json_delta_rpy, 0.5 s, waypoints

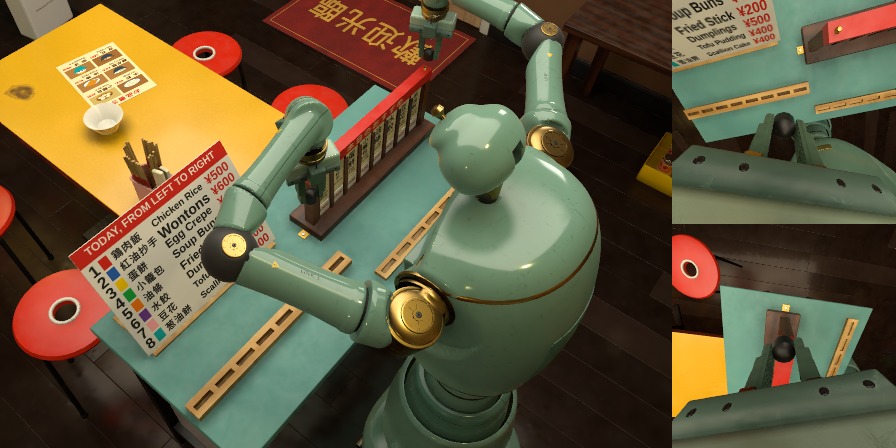R 509 -515 1054, -1 -1 -100, -94 -35 1, 29. L 410 92 1118, 1 1 -100, -46 -89 -1, 29. Base. Camera -135 704 2119, 37 -47 -80, -78 -62 1

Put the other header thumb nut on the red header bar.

{"right": {"position": {"x": -0.2, "y": 0.0, "z": 0.2}, "rotation": {"roll": 0.0, "pitch": 0.0, "yaw": -0.1}, "grip": 0.17}, "left": {"position": {"x": 24.7, "y": -41.4, "z": -10.3}, "rotation": {"roll": -0.9, "pitch": -0.2, "yaw": 33.2}, "grip": 0.00}, "base": {"forward": 0.0, "left": -0.2, "turn_left": 0.0}}
